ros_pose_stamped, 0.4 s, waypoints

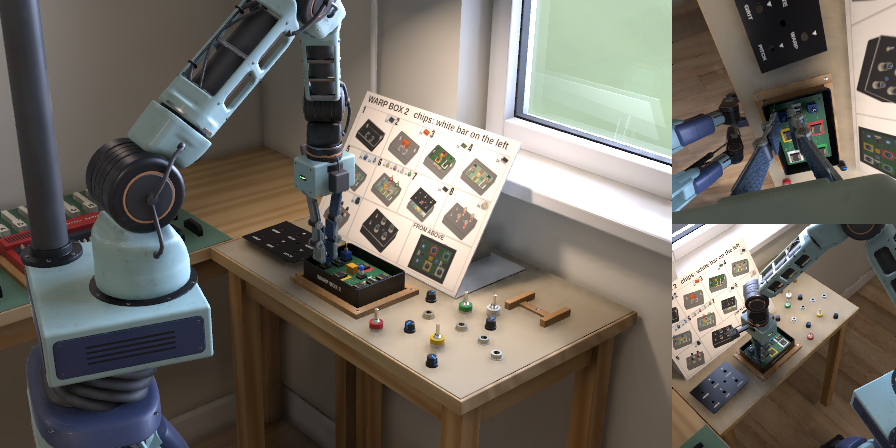R 409 290 869, 0 0 -100, 95 31 0, 15. Base. Camera -163 -1256 1650, 33 85 -41, 93 -36 0
pose: {position: {x: 0.4092, y: 0.2895, z: 0.8693}, orientation: {x: -0.589, y: -0.808, z: -0.003, w: 0.000}}
gripper: {position: 0.0146}
base: {forward: 0.0000, left: 0.0000, turn_left: 0.000}

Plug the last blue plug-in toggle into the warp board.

pose: {position: {x: 0.4094, y: 0.2898, z: 0.8625}, orientation: {x: -0.589, y: -0.808, z: -0.003, w: 0.000}}
gripper: {position: 0.0078}
base: {forward: 0.0001, left: 0.0001, turn_left: 0.000}
